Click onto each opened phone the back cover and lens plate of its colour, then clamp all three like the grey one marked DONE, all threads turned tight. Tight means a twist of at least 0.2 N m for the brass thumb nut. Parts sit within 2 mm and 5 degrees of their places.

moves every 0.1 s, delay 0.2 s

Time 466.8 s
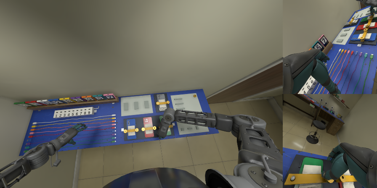C569 R541705248500600500468500405038t521519625i524571625m506571625r490540566e620615253 L394678244501600500456500410096t515512623i521394624m504394625r487393622e365556175 E491569

R487500509
R490500514t488498500
R497500516t489493501
R504501515t491488502
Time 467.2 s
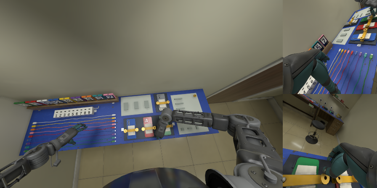C569 R536705248500600500468500405025t522531623i524571625m506571625r490540566e617617254 L394678244500600500456500410096t515512623i521394624m504394625r487393622e365556175 E491569

R509501512t495486502
R513501507t500485502
R514501503t504487502
R515501497t508491502
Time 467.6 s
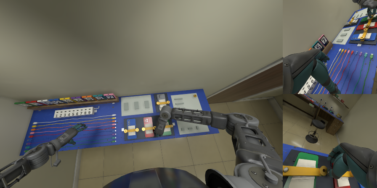C569 R536705253500600500468500405028t507528623i524571625m506571625r490540566e616617255 L394678244500600500456500410096t515512623i521394624m504394625r487393622e365556175 E491569

R512501493t510497502
R507501489t509503501
R501500489t507507500
R497500489t504509499e500500501
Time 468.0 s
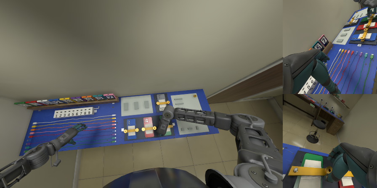C569 R541705252500600500468500405044t511512625i524571625m506571625r490540566e619615254 L394678244501600500456501410096t515512623i521394624m504394625r487393622e365556175 E491569

R492500492t501510499
R488500496t498510499
R486500500t496509499
R485500505t493508499
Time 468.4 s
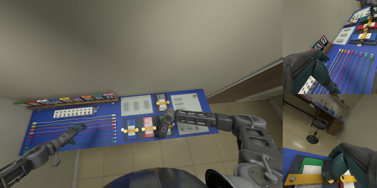C569 R541705248501600500468500405040t521517625i524571625m506571625r490540566e620615253 L394677244501600500456500410096t515512623i521394624m504394625r487393622e365556175 E491569

R487500510t491503499
R491500514t488498500
R498501516t489492501
R504501515t491489502
